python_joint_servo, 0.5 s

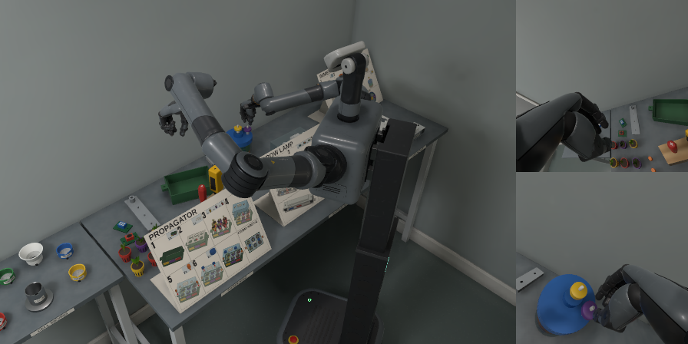R joints 20 72 -35 111 32 -72 79, 577 -387 183, 1 0 -100, 83 -55 1, 13, tips 16 32 123, 25 64 125, 6 60 124, -13 41 63. L joints 110 89 -82 101 -86 76 -142, 548 213 519, 1 0 -100, -100 -1 -1, 16, tips 17 -31 123, 25 -63 125, 6 -63 124, -13 -41 67. Torso joints 803. Base. Camera -185 1243 1366, 31 -71 -64, -92 -39 -1
right.servo_j([0.343, 1.253, -0.618, 1.946, 0.555, -1.253, 1.387])
right.gripper.move(0.013)
right.move_thumb(0.016, 0.032, 0.123)
right.move_index(0.025, 0.064, 0.125)
right.move_middle(0.006, 0.060, 0.124)
right.move_ring(-0.013, 0.041, 0.063)
left.servo_j([1.927, 1.555, -1.437, 1.770, -1.496, 1.319, -2.473])
left.gripper.move(0.016)
left.move_thumb(0.017, -0.031, 0.123)
left.move_index(0.025, -0.063, 0.125)
left.move_middle(0.006, -0.063, 0.124)
left.move_ring(-0.013, -0.041, 0.067)
torso.move(0.803)
base.move(0.000, 0.000, 0.000)

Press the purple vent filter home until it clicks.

right.servo_j([0.353, 1.274, -0.591, 1.967, 0.593, -1.279, 1.372])
right.gripper.move(0.015)
right.move_thumb(0.017, 0.031, 0.123)
right.move_index(0.025, 0.063, 0.124)
right.move_middle(0.006, 0.062, 0.124)
right.move_ring(-0.013, 0.041, 0.066)
left.gripper.move(0.015)
left.move_index(0.025, -0.064, 0.125)
left.move_middle(0.006, -0.062, 0.124)
left.move_ring(-0.013, -0.041, 0.066)
